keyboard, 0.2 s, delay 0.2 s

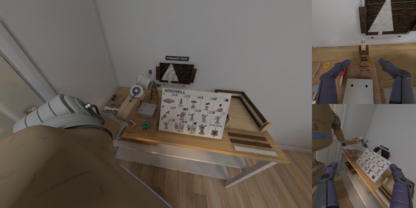R 443 267 -34, -63 7 77, 73 -30 62, 126, tips 0 -74 146, 0 74 147. L -29 414 689, 14 58 81, 98 0 -18, 70, tips 0 44 146, 0 -43 147. Base. Head 48 41. Camera 634, 0 66 75, 100 0 0

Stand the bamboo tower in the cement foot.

L> d1 f4 w6 x6 thumb 0 -5 0 index 0 4 0
